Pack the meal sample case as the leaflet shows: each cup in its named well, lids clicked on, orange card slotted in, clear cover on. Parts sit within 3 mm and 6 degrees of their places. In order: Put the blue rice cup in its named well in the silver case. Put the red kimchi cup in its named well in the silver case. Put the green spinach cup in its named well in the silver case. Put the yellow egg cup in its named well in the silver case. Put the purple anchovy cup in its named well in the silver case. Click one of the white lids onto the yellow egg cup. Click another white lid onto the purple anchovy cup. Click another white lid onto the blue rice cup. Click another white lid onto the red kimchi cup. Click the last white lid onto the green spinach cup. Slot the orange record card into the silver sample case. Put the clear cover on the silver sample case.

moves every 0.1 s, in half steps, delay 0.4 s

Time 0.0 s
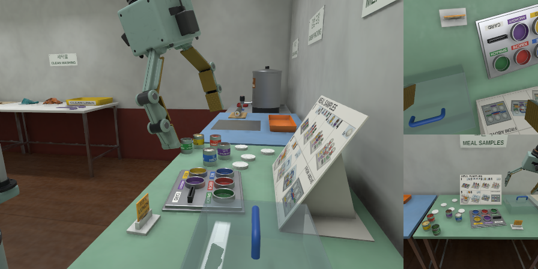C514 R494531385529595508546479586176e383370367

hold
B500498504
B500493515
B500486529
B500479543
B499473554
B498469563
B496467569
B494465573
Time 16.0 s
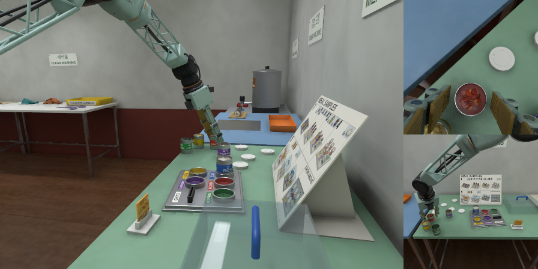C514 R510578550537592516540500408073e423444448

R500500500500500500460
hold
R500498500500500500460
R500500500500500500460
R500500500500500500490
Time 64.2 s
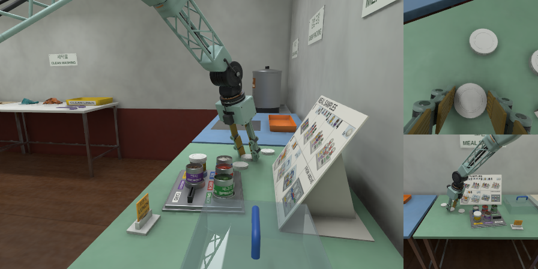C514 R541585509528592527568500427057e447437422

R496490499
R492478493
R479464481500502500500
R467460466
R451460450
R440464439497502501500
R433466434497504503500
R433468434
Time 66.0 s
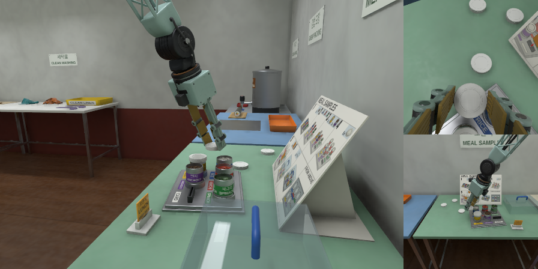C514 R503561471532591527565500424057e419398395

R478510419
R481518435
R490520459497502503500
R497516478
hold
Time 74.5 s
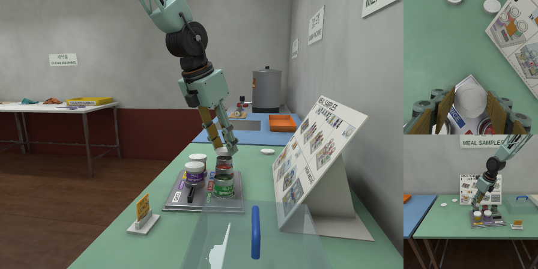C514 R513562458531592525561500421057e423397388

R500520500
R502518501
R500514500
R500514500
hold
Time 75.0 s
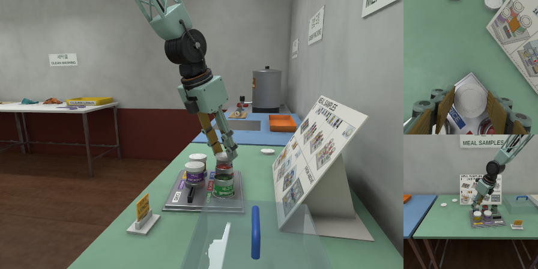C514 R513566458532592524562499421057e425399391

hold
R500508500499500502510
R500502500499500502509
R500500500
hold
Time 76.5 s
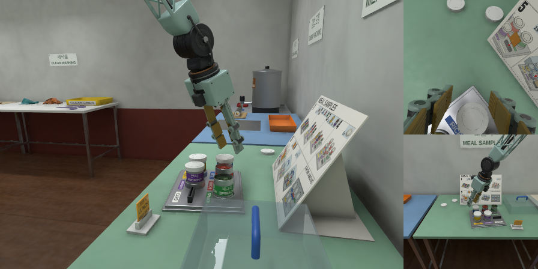C514 R519562467531592524562499421067e427402394

R567514587
R565512586
R563512585504496495500
R565514584
R567514585506496496500
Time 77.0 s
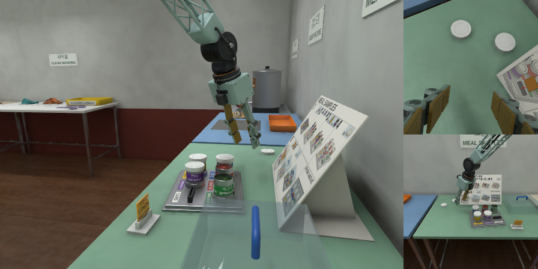C514 R537565490529593524564500423076e439418407

R565514584
R560518576506498494500
R549524564
R533524542
R518520523504498495500
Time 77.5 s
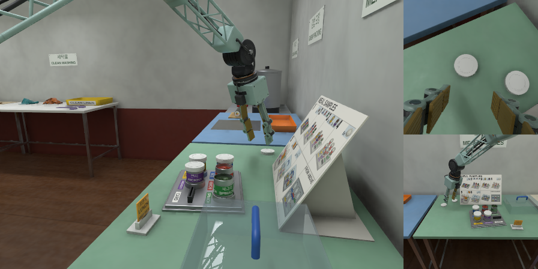C514 R554569513528593525566500425076e451439421

R506510508
R501502503
hold
R500500500503500499500
R500500500
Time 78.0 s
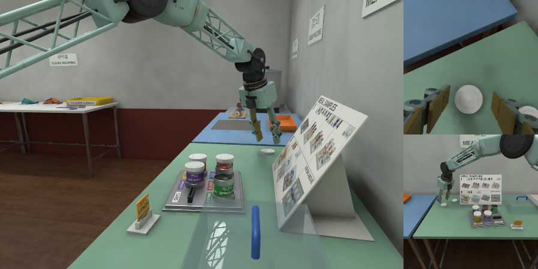C514 R565574527529592526567500426076e458458430

hold
R500502500
R500510500
R500520500
R500538500
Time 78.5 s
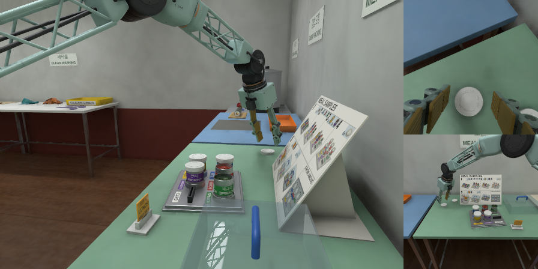C514 R565574527530591527567500426076e457457429

R500546500
R500540500
R500524500
hold
hold
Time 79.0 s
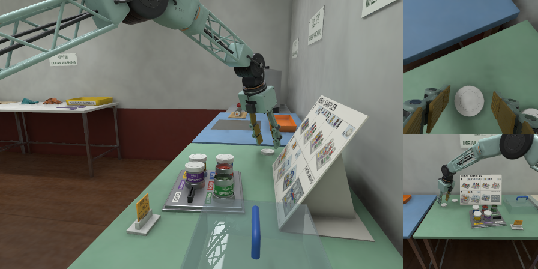C514 R565579527530591527567500426075e458459430

R500500500500500500460
R500500500500500500460
R500502500500500500460
R500500500500500500460
R500500500500500500460
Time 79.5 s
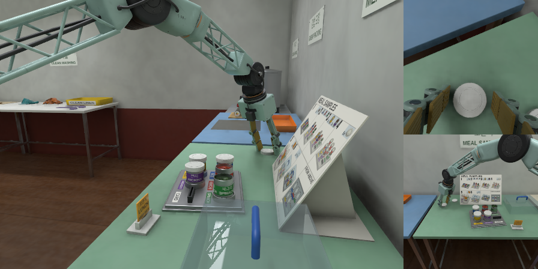C514 R565585527530591528567500426076e459462431

R500500500500500500490
R500500500500500500490
R500500500500500500490
hold
hold
hold
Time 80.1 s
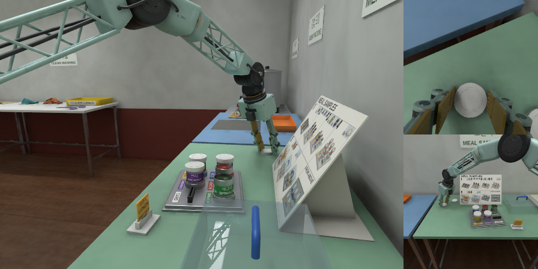C514 R565585527530591528567500426057e459462431

hold
R497490497
R494476492
R483462474500502500500
R472460455
R460458436499502502500
R453464424497504503500
R449468416497504503500
R448468414496504505500
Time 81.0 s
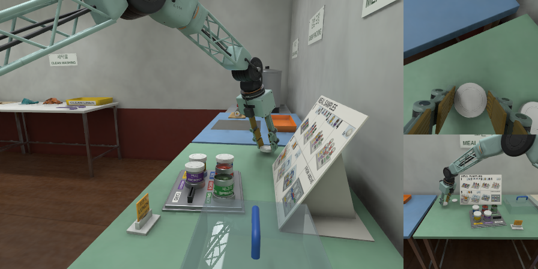C514 R564581525531591528567500426057e457456429

R447468416496506505500
R449470418
R449470416494504504500
R449472416494504504500
R449476416496504505500
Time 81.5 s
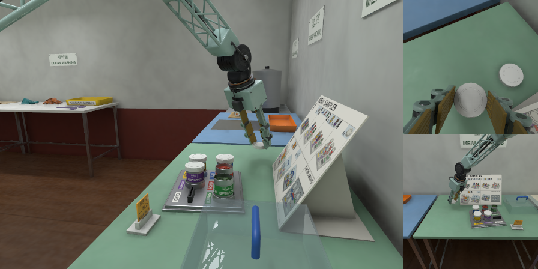C514 R550570502533590528564501423057e447431415

R449484416496506505500
R448490414
R446490413496504505500
R447492411496506505500
R446492413
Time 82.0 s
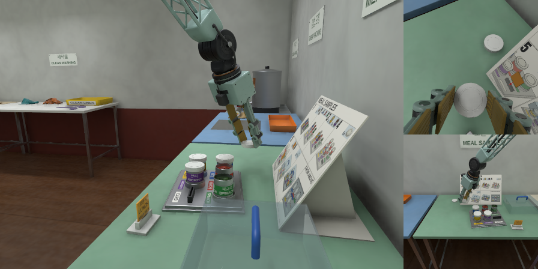C514 R536562479534590527561500421057e437412401

R448492414495504503500
R450494414497504503500
R453500424497504503500
R463508438497504503500
R477514461
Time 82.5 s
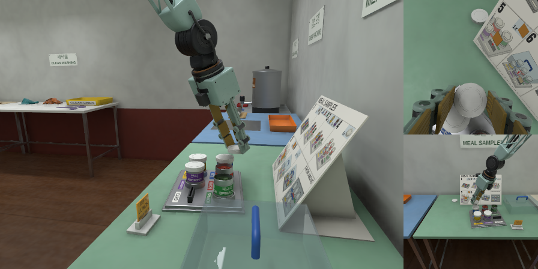C514 R521559455535590525558501418057e426399387

R491514482
R499510496497500503500
hold
R500500500
hold
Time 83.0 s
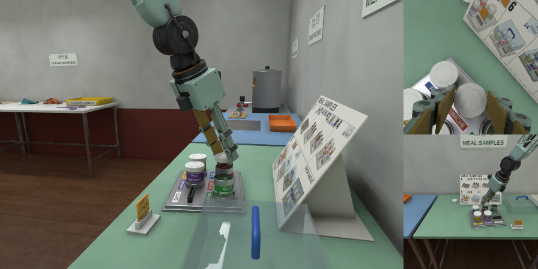C514 R511561438535590524555501417057e420392378

hold
R500506500
R500512500
R498520499
R498522499
R500524500
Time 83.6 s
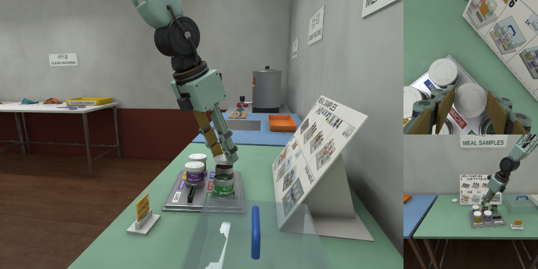C514 R511562438534591523555500417057e421392378

R500522500
R500518500
R500514500
hold
hold
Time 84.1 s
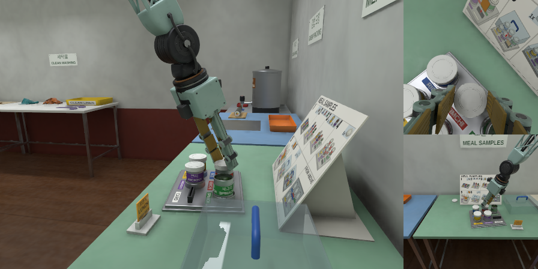C514 R511567438534591523555500417057e424394380

R500508500499500502510
R500502500499500502509
hold
hold
R500498500
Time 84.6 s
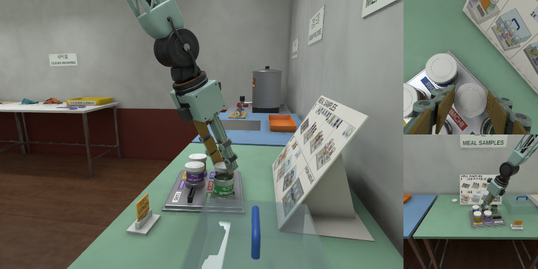C514 R511568438535591523555500417057e424395381

R500496500
R498488499
R496476501
R484460505
R468450509
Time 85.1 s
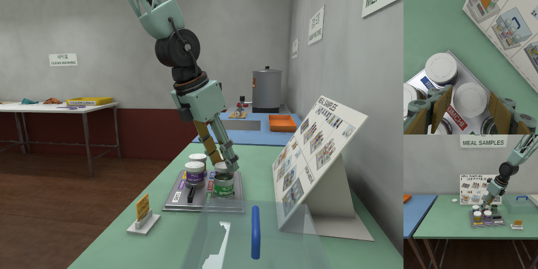C514 R511568438534591523555500417067e424395381

R448446513
R434448515
R431452518
R438458516
R452470512499500502500
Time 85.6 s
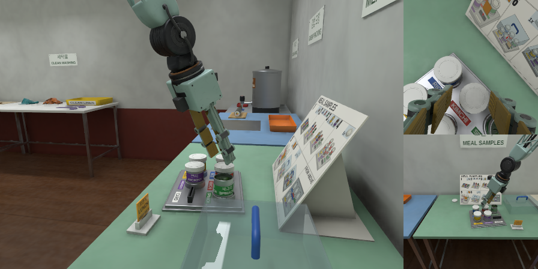C514 R507560439534591523555500417067e417390378

R470482509
R486494506
hold
hold
hold
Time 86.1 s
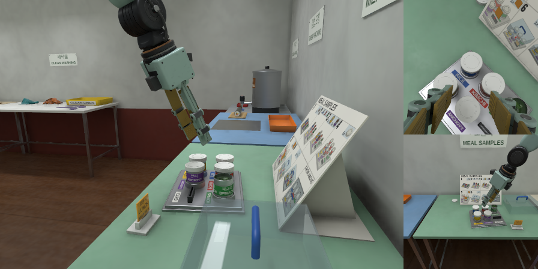C514 R492548442535591523555500417067e401382373

hold
B500501499
B502503498
B504506496
B505509493
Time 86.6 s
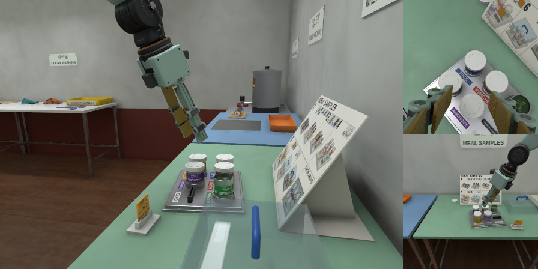C514 R489546443534591523555500417067e399382373

B507512490
B509516488
B510519487
B512522485
B513525482
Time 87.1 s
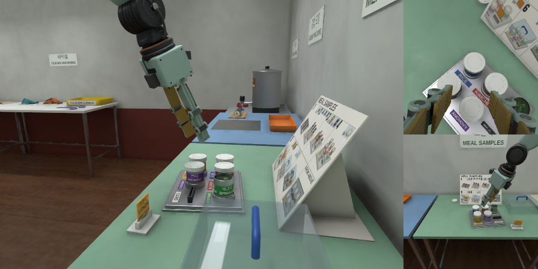C514 R490547444534591523555500416067e400382375

B514528479
B516531478
B517535476
B517539474
B517541472
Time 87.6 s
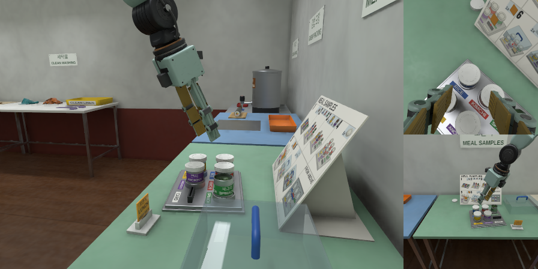C514 R499547448535591521550500413067e405382384

B518544470
B519548469
B518551468
R500500500 B517554467
B517557465
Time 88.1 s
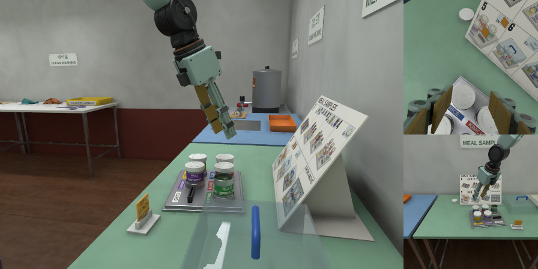C514 R511547453537591518542501409067e414382399

B517560464
B515562463
B513564462
B512566461
B511568460
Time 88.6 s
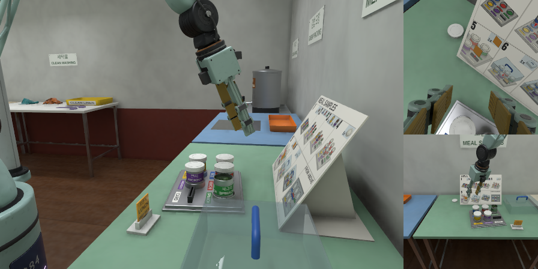C514 R529546463539591513530501404067e424382420

B509569460
B506570459
B504570460
B502571459
B500571460
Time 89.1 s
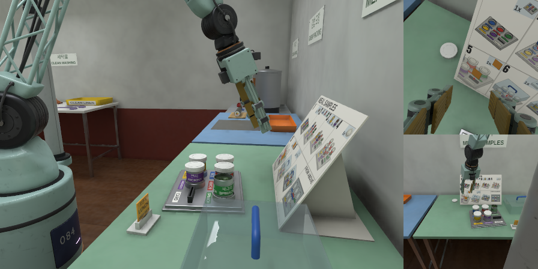C514 R545547472540591507515501401067e435382446

B498571460
B495570459
B493569460
B492567461
B490565462
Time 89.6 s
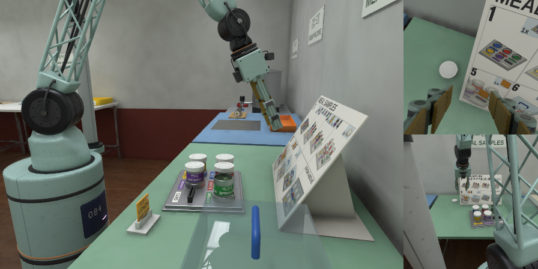C514 R557547481541591501501501400067e445382473

B488563462
B487560463
B486558464
B484555466
B484551468
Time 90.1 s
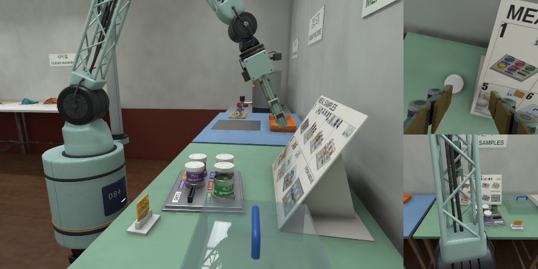C514 R566547490541591495486501401067e453382499

B484549468
B483546470
B483543471
B484539473
B484535475
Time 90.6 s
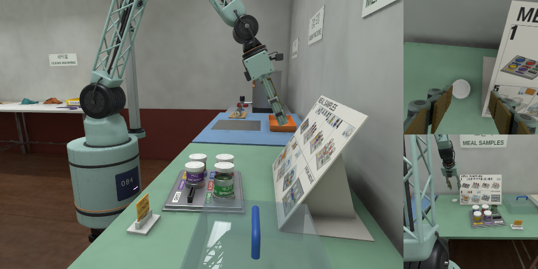C514 R569546497540591489472501404067e458382521

B484532477
B486530479
B487526481
B488522483
B490519486
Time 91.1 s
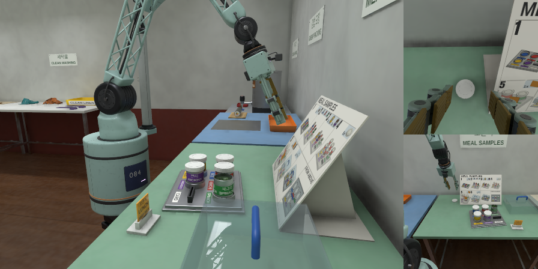C514 R569547502538591485461501408067e461382537

B491516488
B492513490
B494510492
B496507495
B497504497
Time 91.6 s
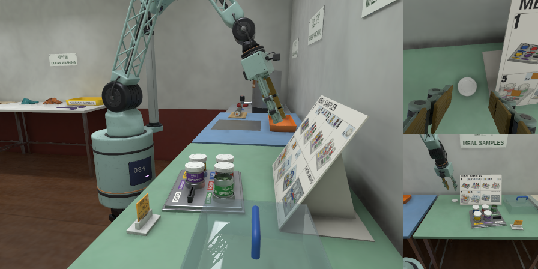C514 R568547505537591482455500411067e463382548

hold
hold
hold
hold
R503506499500506500509
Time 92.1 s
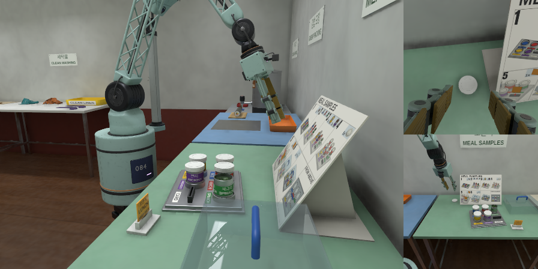C514 R567547506536591481453500412067e463382552

R507512498500512500500
R514520496502518501500
R514522494502524501500
R519528493499530502500
R519530493499532502500
